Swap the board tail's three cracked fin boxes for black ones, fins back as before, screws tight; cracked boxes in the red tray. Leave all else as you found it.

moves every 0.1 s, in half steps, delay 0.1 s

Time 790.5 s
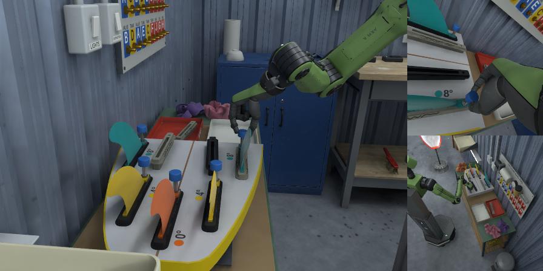C522 R528584470498600503423496564009t509531625i521564625m507544572r490541564e590558510

Rt498514498i503487497
Rt499514498i502487497
Ri500487497
Rt497501500i503498500
Rt495498500i504502500
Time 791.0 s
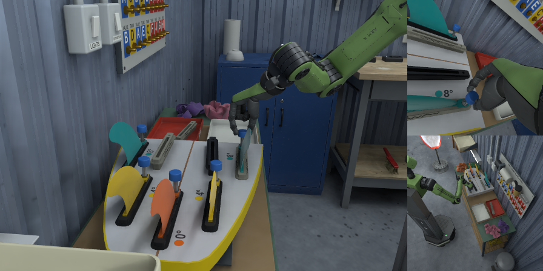C522 R528584470497600503423496564001t501535624i529560626m507544572r490541564e590558510

Rt496497500
Rt501494500i498505500
Rt509492500i492507500
Rt514492500i487507500
Rt513494500i487505500
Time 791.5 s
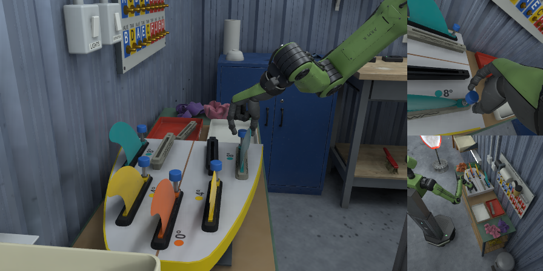C522 R528584470498600503423496564014t507527625i523568626m507544572r490541564e590558511

Rt508501499i492499499
Rt504508499i498492499
Rt502513498i501487498
Rt499511498i502489498
Rt498510498
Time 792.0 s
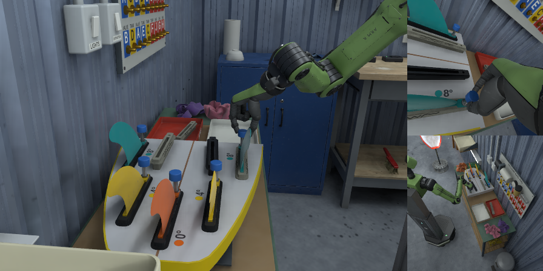C522 R528584470498600503423496564011t515529624i516565625m507544572r490541564e590558511

Rt498511498i503490497
Rt497511498i504489497
Rt496512498i504489497
Rt497513498i504488497
Rt498514498i503487497
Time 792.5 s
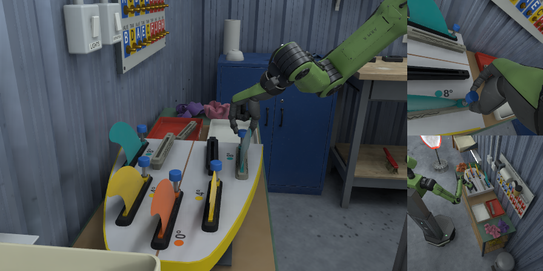C522 R528584470498600503423496564008t509531625i521564625m507544572r490541564e590558510

Rt499514498i502487497
Ri500487497
Rt496502500i502498500
Rt495499500i503501500
Rt495498500i504502500
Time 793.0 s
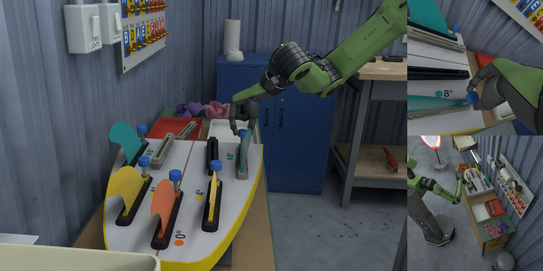C522 R528584470498600503423496564003t501535625i529560626m507544572r490541564e590558510

Rt499496500i501503500
Rt506493500i495506500
Rt512492500i488507500
Rt514493499i486506499
Rt510498499i490501499
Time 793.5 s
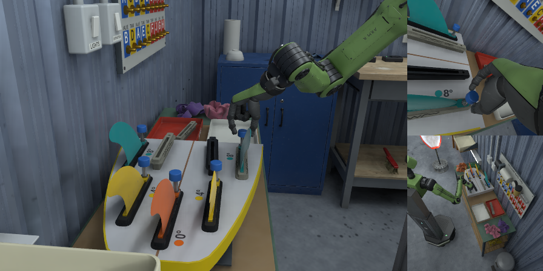C522 R528584470498600503423496564014t507527625i522568626m507544572r490541564e590558511

Rt506505499i496495499
Rt503511498i500489498
Rt502512498i501488498
Rt499511498
Rt498510498i503490498
Rt497511498
